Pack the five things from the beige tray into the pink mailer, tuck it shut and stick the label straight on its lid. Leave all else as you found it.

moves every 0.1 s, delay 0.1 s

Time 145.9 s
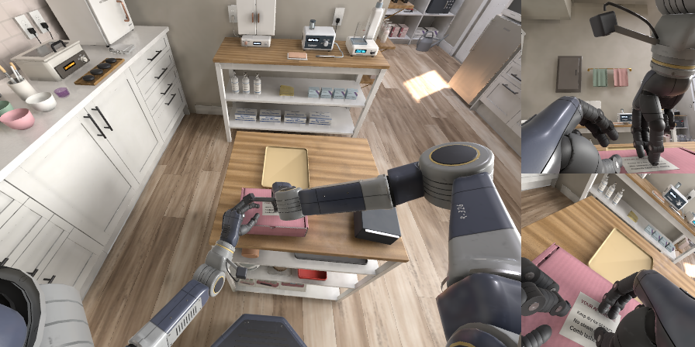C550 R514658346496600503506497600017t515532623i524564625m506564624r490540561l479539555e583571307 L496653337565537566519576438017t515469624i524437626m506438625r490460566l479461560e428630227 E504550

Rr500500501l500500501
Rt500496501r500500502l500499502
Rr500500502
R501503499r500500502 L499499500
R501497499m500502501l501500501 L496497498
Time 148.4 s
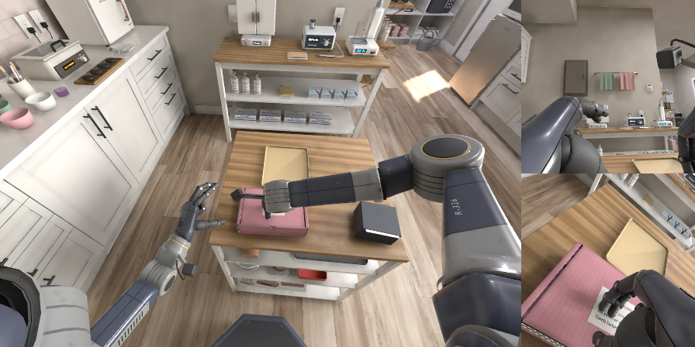C550 R505655341496599488506512599026t515527624i524567626m507567626r490541566l479539560e576569309 L467639335566537566519576438096t515512623i524394624m506394625r490460566l479461560e410619219 E504550

R497511506e492504502
R500509500
hold
R501499497i500501501m501502501
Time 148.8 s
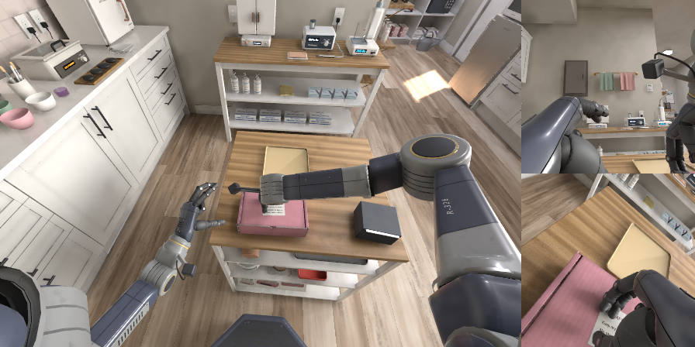C550 R504657346496599489506511599024t515527624i524566624m506565625r490541566l479539560e574569310 L467639335566537566519576438096t515512623i524394624m506394625r490460566l479461560e410619219 E504550

R501492496
R500492487
R499497474
R499505477e499502500
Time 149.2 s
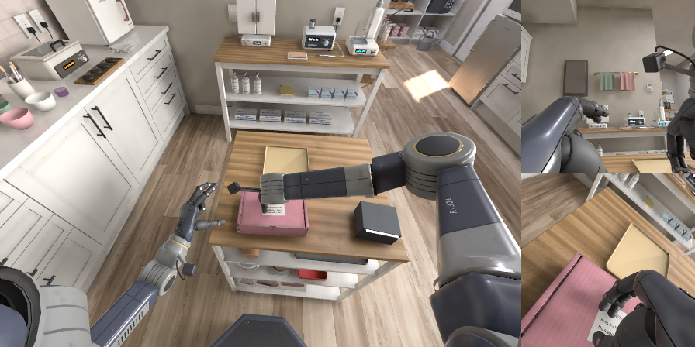C550 R504655343496599488506512599025t515527624i524567625m507567625r490541566l479539560e575568309 L467639335566537566519576438096t515512623i524394624m506394625r490460566l479461560e410619218 E504550

R500511490
R500509498
hold
R501499498
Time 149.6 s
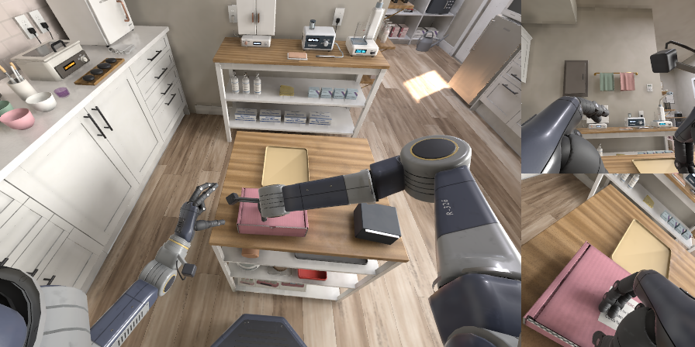C550 R503658338495599489506511599023t515527624i524565625m506565625r490541566l479539560e575570310 L467639335566537566519576438096t515512623i524394624m506394625r490460566l479461560e410619219 E504550

R503492498i500502501m500502501
R521492504
R544496510e537488487
R539504508
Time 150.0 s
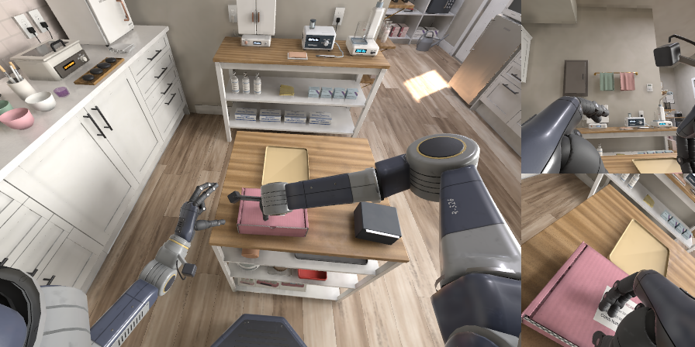C550 R510656339496599488506512599025t515527624i524567626m506567626r490541566l479539560e584567307 L467639335566537566519576438096t515512623i524394624m506394625r490460566l479461560e410619218 E504550

R518510502
R502509499
hold
R499500498i500501500
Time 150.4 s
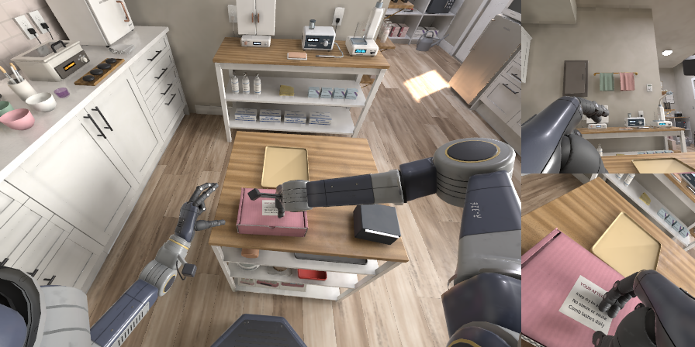C550 R516658341495599489506511599024t515527624i523566625m506566625r490541566l479539560e586568306 L467639335565537566519576438096t515512623i524394624m506394625r490460566l479461560e410619219 E504550

R500492497
R502485497
R504479496e506485498
R508473496e510479496
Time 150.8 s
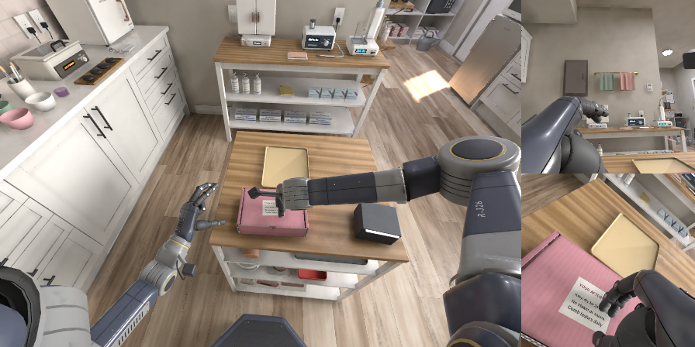C550 R517654340495599488506512599025t515527624i524567625m506567626r490541566l479539560e588564304 L467639335566537566519576438096t515512623i524394624m506394625r490460566l479461560e410618218 E504550

R514467497t500497500i500503500m500503500e516475491
R525469502t500489500i500511500m500511500e521475486
R534474507t500481500i500519500m500519500e528475480
R541481503t500476500i500524500m500522500e530479475
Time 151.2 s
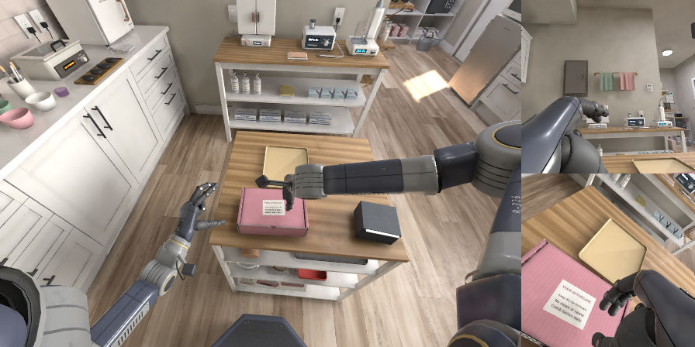C550 R524642340496599488506512599033t515523624i524571625m506572626r490541566l479539560e594556301 L467639335566537566519576438096t515512623i524394624m506394625r490460566l479461560e410619219 E504550

R545485496t500478501i500525500m500525500e533483469
R540489492t500483499m500520499e527486471
R530493493t500488498i500508499m500512499e518490478
R516497495i500503499
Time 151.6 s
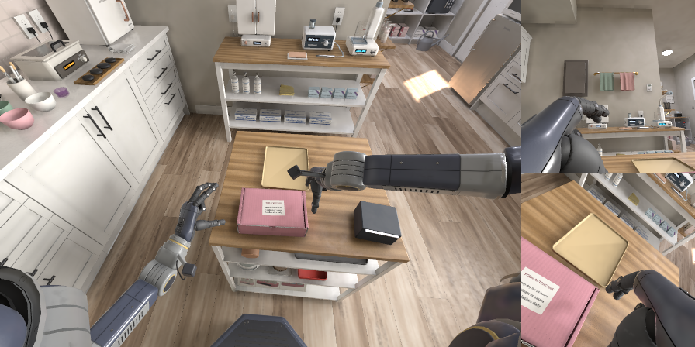C550 R542635339495599488506512599095t515493624i524602625m507604625r490541566l479539560e608547287 L467639335566537566519576438096t515512623i524394624m506394625r490460566l479461560e409619219 E504550

R505499498i500503499
hold
R500499500
hold
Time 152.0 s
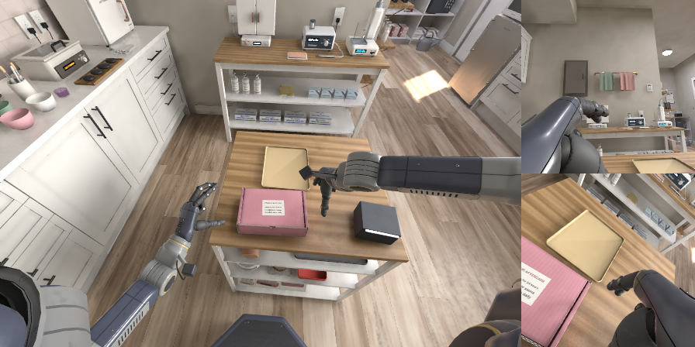C550 R545634339495599488506512599096t515488623i524605624m507606625r490541566l479539560e610546285 L467639335566537566519576438096t515512623i524394624m506394625r490460566l479461560e410619219 E504550

hold
hold
hold
hold
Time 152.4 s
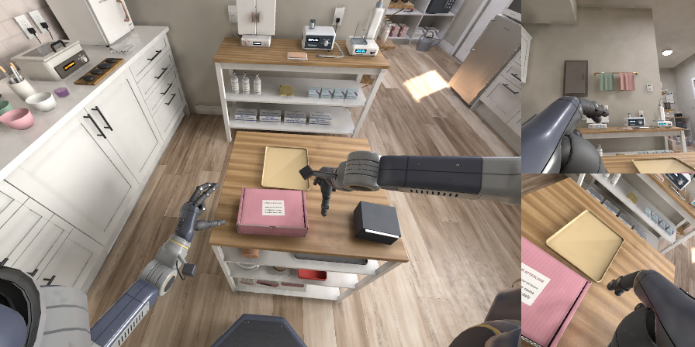C550 R545634339495599488506512599096t515488623i524605624m507606625r490541566l479539560e610546285 L467639335565537566519576438096t515512623i524394624m506394625r490460566l479461560e410619219 E504550

hold
hold
hold
hold
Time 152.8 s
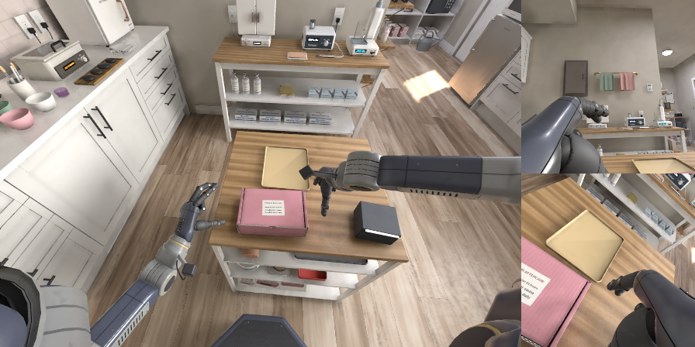C550 R545634339495599488506512599096t515488623i524605624m507606625r490541566l479539560e610546285 L467639335565537566519576438096t515512623i524394624m506394625r490460566l479461560e410619219 E504550

done
